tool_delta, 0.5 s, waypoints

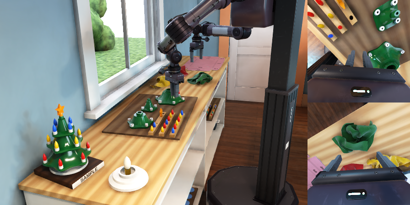R 288 461 2081, 0 100 0, -64 0 -77, 110. L 92 526 1516, 0 100 0, -54 0 84, 24. Base. Camera 626, -1 35 94, 100 4 0

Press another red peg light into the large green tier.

R500500500 L567429525500500500500 B500500500
